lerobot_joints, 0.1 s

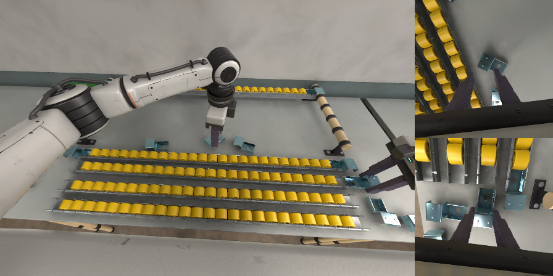R joints 49 89 -68 103 85 -71 110, 352 -499 26, 1 0 -100, 100 -9 1, 40. L joints 73 7 -78 79 72 -96 -32, 472 -12 73, 0 0 -100, 98 -19 -1, 46. Torso joints 387. Base. Head 3 54. Camera 143 4 526, 58 3 -81, 5 -100 0
{"right_j1.pos": 49.0, "right_j2.pos": 89.4, "right_j3.pos": -68.4, "right_j4.pos": 103.2, "right_j5.pos": 84.9, "right_j6.pos": -70.9, "right_j7.pos": 109.9, "right_grip.pos": 31, "left_j1.pos": 73.5, "left_j2.pos": 7.0, "left_j3.pos": -78.3, "left_j4.pos": 78.6, "left_j5.pos": 72.1, "left_j6.pos": -96.2, "left_j7.pos": -31.7, "left_grip.pos": 36, "t1.pos": 386.9, "forward.pos": 0.0, "left.pos": 0.0, "turn_left.pos": 0.0, "pan.pos": 2.8, "tilt.pos": 54.4}

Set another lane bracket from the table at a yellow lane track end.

{"right_j1.pos": 48.9, "right_j2.pos": 89.3, "right_j3.pos": -68.4, "right_j4.pos": 103.2, "right_j5.pos": 84.8, "right_j6.pos": -70.7, "right_j7.pos": 109.8, "right_grip.pos": 23, "left_j1.pos": 74.0, "left_j2.pos": -2.9, "left_j3.pos": -79.1, "left_j4.pos": 67.2, "left_j5.pos": 70.7, "left_j6.pos": -93.9, "left_j7.pos": -35.6, "left_grip.pos": 36, "t1.pos": 387.0, "forward.pos": -0.1, "left.pos": 0.0, "turn_left.pos": 0.0, "pan.pos": 3.0, "tilt.pos": 54.3}
